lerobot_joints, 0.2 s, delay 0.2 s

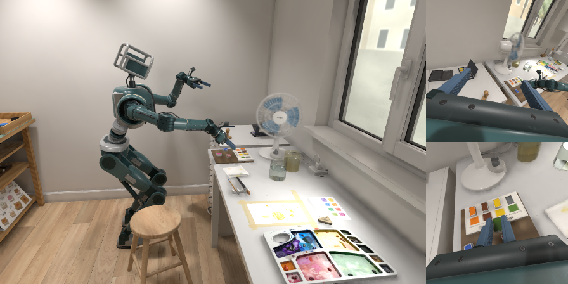R joints 89 55 -103 95 -139 49 70, 637 -310 72, 76 -7 -65, -10 -100 0, 19. L joints 63 43 -26 123 -120 69 25, 513 133 364, 79 -57 -24, -58 -81 0, 110. Torso joints 257. Base. Camera 274 -1849 675, 14 93 -34, 99 -14 2
{"right_j1.pos": 89.4, "right_j2.pos": 54.7, "right_j3.pos": -102.9, "right_j4.pos": 95.4, "right_j5.pos": -139.0, "right_j6.pos": 48.7, "right_j7.pos": 69.8, "right_grip.pos": 17, "left_j1.pos": 63.1, "left_j2.pos": 43.4, "left_j3.pos": -26.4, "left_j4.pos": 122.6, "left_j5.pos": -120.2, "left_j6.pos": 68.9, "left_j7.pos": 24.8, "left_grip.pos": 100, "t1.pos": 257.2, "forward.pos": 0.0, "left.pos": 0.0, "turn_left.pos": 0.0}

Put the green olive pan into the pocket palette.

{"right_j1.pos": 88.3, "right_j2.pos": 47.7, "right_j3.pos": -103.9, "right_j4.pos": 68.8, "right_j5.pos": -115.5, "right_j6.pos": 31.1, "right_j7.pos": 39.5, "right_grip.pos": 8, "left_j1.pos": 63.1, "left_j2.pos": 43.4, "left_j3.pos": -26.4, "left_j4.pos": 122.6, "left_j5.pos": -120.2, "left_j6.pos": 68.8, "left_j7.pos": 24.8, "left_grip.pos": 100, "t1.pos": 257.2, "forward.pos": -0.2, "left.pos": 0.1, "turn_left.pos": 0.0}
